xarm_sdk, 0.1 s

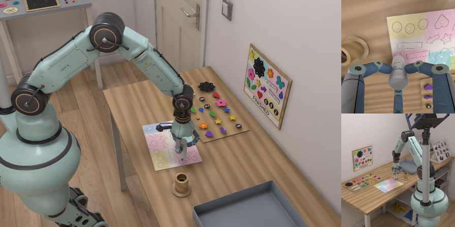R 400 -340 892, 1 0 -100, 87 50 1, 30, tips 0 -22 132, 20 12 132, -20 12 132. Base. Camera -287 -1141 1968, 47 60 -65, 78 -62 -1
arm.set_servo_cartesian([399.9, -340.4, 892.1, 179.6, 0.1, 120.0])
arm.set_gripper_position(179)
arm.move_thumb(0.0, -22.2, 131.9)
arm.move_index(20.0, 11.5, 132.0)
arm.move_middle(-20.2, 12.1, 132.1)
base.move(0.0, 0.0, 0.0)

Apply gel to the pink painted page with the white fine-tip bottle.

arm.set_servo_cartesian([400.2, -340.5, 892.7, 179.6, 0.1, 120.0])
arm.set_gripper_position(90)
arm.move_thumb(0.0, -20.2, 131.1)
arm.move_index(17.2, 9.9, 130.3)
arm.move_middle(-16.9, 10.3, 130.4)
base.move(0.1, -0.1, 0.0)
